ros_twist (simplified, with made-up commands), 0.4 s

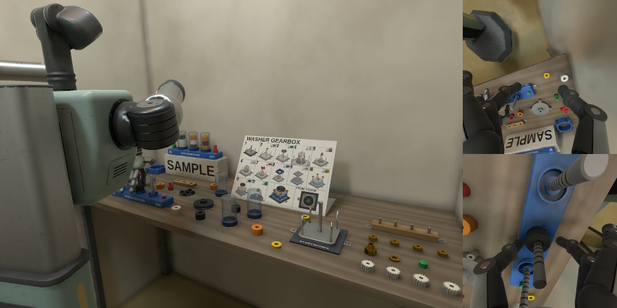R 503 107 884, -5 -1 -100, -100 -1 5, 55, tips 0 -38 145, 23 98 133, 0 35 147, -23 97 134. L 463 403 1089, 0 0 -100, 70 71 0, 61, tips 0 41 145, 23 -102 129, 0 -39 146, -23 -99 133. Base. Camera -549 -564 1291, 95 21 -22, 21 -98 -3

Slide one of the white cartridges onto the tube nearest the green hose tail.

right_twist: {linear: {x: 0.010, y: -0.011, z: 0.152}, angular: {x: 0.00, y: 0.00, z: -0.02}}
right_gripper: {position: 0.062}
right_thumb: {thumb_x: 0.000, thumb_y: -0.010, thumb_z: 0.000}
right_index: {index_x: 0.000, index_y: 0.003, index_z: -0.002}
right_middle: {middle_x: 0.000, middle_y: 0.007, middle_z: 0.000}
right_ring: {ring_x: 0.000, ring_y: 0.004, ring_z: -0.003}
left_twist: {linear: {x: 0.060, y: 0.014, z: -0.071}, angular: {x: 0.02, y: -0.10, z: 0.53}}
left_gripper: {position: 0.062}
left_thumb: {thumb_x: 0.000, thumb_y: 0.000, thumb_z: 0.000}
left_index: {index_x: 0.000, index_y: 0.000, index_z: 0.000}
left_middle: {middle_x: 0.000, middle_y: 0.000, middle_z: 0.000}
left_ring: {ring_x: 0.000, ring_y: 0.000, ring_z: 0.000}
cmd_vel: {linear: {x: 0.000, y: 0.000}, angular: {z: 0.000}}
